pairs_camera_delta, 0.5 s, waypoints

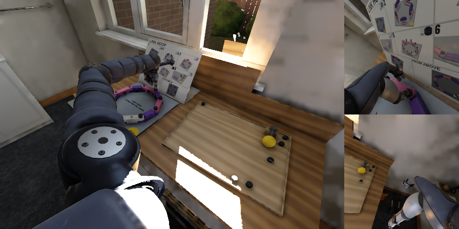R 427 101 218, 0 73 68, 83 -38 41, 96, tips 15 -12 123, 21 106 124, 4 106 125, -13 107 122, -28 104 102. L -109 -185 902, 0 73 68, 31 65 -69, 31, tips 15 -24 124, 24 -70 125, 6 -70 125, -10 -40 66, -22 -39 59. Head 56 43. Camera 1284, 0 -73 -68

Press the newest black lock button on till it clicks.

R: position x=+0 y=+0 z=+0 rotation rx=+0.0 ry=+0.0 rz=+0.0 | L: position x=+1 y=+4 z=+4 rotation rx=+0.2 ry=+0.2 rz=-0.2 grip=+1 thumb thumb_x=+0 thumb_y=+0 thumb_z=+0 index index_x=+0 index_y=+0 index_z=+0 middle middle_x=+0 middle_y=+0 middle_z=+0 little little_x=+0 little_y=+0 little_z=+0 | head pan=-0.2 tilt=+0.0
